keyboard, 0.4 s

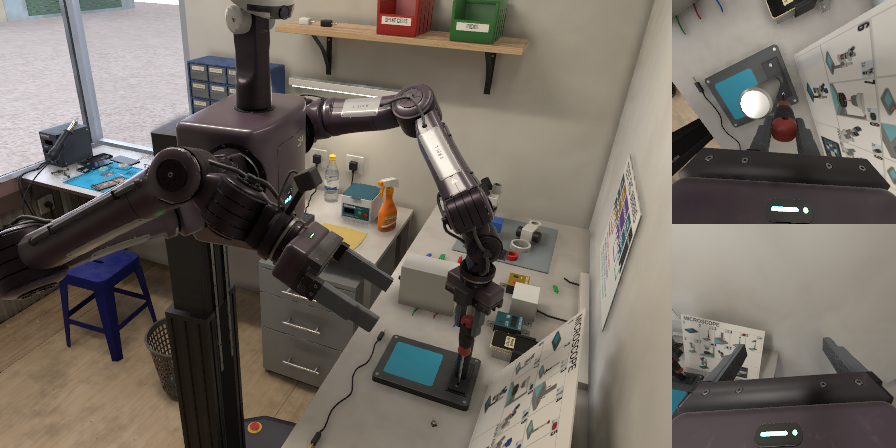R 60 377 531, 85 42 -30, -24 -19 -95, 110. L 303 695 891, 3 100 4, 62 2 -79, 31. Base. Camera 904, 1 46 89, 100 -3 0

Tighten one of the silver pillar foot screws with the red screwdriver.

L> a14 r31 w6 k1 q11 x9
